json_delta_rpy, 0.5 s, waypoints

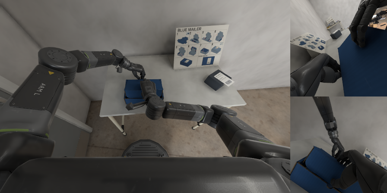R 431 11 115, 46 13 -88, 87 11 47, 57, tips 15 10 124, 21 82 125, 4 83 125, -13 80 122, -27 80 109. L 568 30 65, -11 -22 -97, -15 97 -20, 0, tips 15 -44 124, 21 -54 126, 4 -51 125, -13 -51 122, -27 -52 110. Base. Head 0 55. Camera 83 0 590, 54 0 -84, 0 -100 0

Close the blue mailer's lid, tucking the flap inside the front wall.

{"right": {"position": {"x": 0.1, "y": -7.9, "z": -7.7}, "rotation": {"roll": -1.6, "pitch": 9.0, "yaw": 0.2}, "grip": 0.42, "thumb": {"thumb_x": 0.0, "thumb_y": 8.8, "thumb_z": -0.2}, "index": {"index_x": -0.1, "index_y": -3.9, "index_z": 0.0}, "middle": {"middle_x": 0.0, "middle_y": -2.6, "middle_z": 0.0}, "ring": {"ring_x": 0.0, "ring_y": -0.9, "ring_z": 0.0}, "little": {"little_x": 0.4, "little_y": -1.7, "little_z": 0.0}}, "left": {"position": {"x": -0.5, "y": 0.0, "z": -0.1}, "rotation": {"roll": 0.0, "pitch": 0.0, "yaw": -0.1}, "thumb": {"thumb_x": 1.1, "thumb_y": -3.1, "thumb_z": -1.3}, "index": {"index_x": 0.4, "index_y": 2.9, "index_z": -0.9}, "middle": {"middle_x": 0.1, "middle_y": 0.6, "middle_z": -0.3}, "ring": {"ring_x": 0.0, "ring_y": -0.2, "ring_z": 0.0}, "little": {"little_x": 0.1, "little_y": 0.0, "little_z": 0.0}}, "base": {"forward": 0.0, "left": 0.1, "turn_left": 0.0}}
